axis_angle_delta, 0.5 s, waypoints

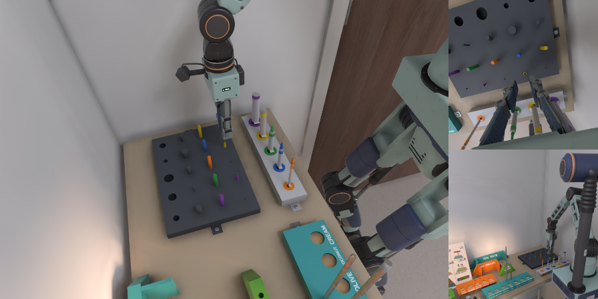R 521 -84 80, 0 0 -100, 19 -98 0, 28. Base. Camera 538 466 608, -1 -67 -75, -99 9 -6

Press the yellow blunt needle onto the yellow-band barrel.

position: 0.5 -0.5 -1.0; rotation: -0.45 -0.89 -0.03 0.5
